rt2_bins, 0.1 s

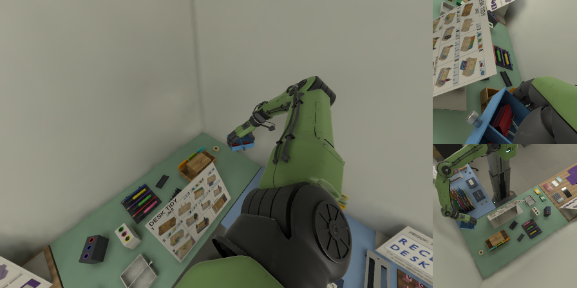R 376 -584 339, 10 -12 -99, 56 83 -5, 96, tips 18 -25 116, 22 116 117, 5 115 120, -11 115 118. Base. Head -49 46. Camera 104 -62 915, 46 -52 -72, -75 -66 0

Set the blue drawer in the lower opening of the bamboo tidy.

0 136 132 138 128 129 143 0 128 128 128 128 128 128 128 128 128 128 128 128 128 128 128 128 128
